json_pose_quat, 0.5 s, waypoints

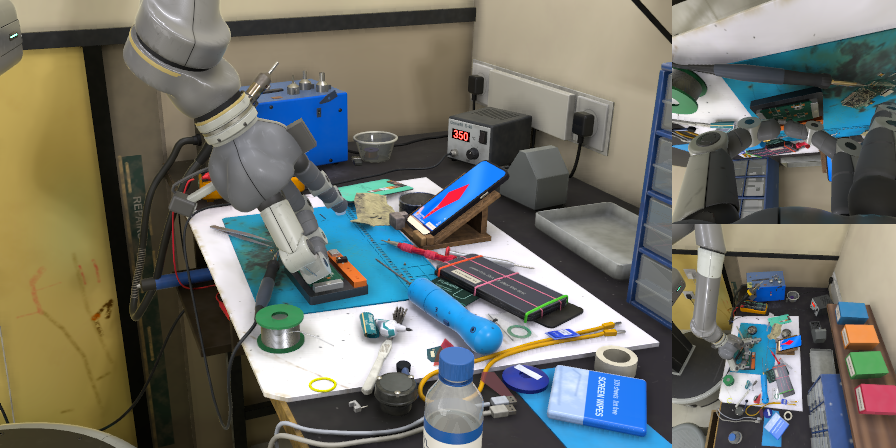R 495 -83 32, 49 -2 -87, 12 99 4, 3, tips 0 -17 158, 30 119 162, 0 10 160, -30 119 162. Base. Camera 402 -833 381, 13 92 -37, 99 -15 -1
{"arm": {"position": [0.495, -0.083, 0.032], "rotation": [0.252, 0.061, 0.966, 0.004], "gripper": 0.003, "thumb": [0.000, -0.017, 0.158], "index": [0.030, 0.119, 0.162], "middle": [0.000, 0.010, 0.160], "ring": [-0.030, 0.119, 0.162]}, "base": [0.000, 0.000, 0.000]}

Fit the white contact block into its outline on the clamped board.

{"arm": {"position": [0.488, -0.085, 0.031], "rotation": [0.326, 0.093, 0.941, 0.002], "gripper": 0.000, "thumb": [0.000, -0.015, 0.157], "middle": [0.000, 0.008, 0.159], "ring": [-0.030, 0.120, 0.162]}}
